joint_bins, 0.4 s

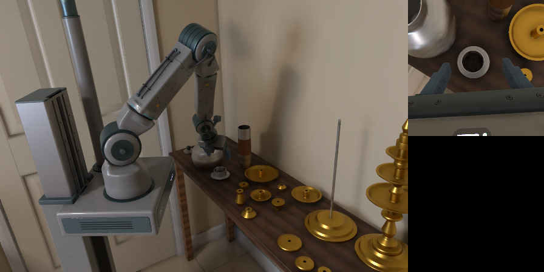R joints -24 42 32 132 26 -21 127, 330 386 128, 20 46 -86, 93 -38 1, 83. Torso joints 567. Base. Camera 416 -881 776, -10 91 -40, 99 8 -8

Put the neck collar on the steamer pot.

137 156 135 130 110 96 133 193 128 128 128 128
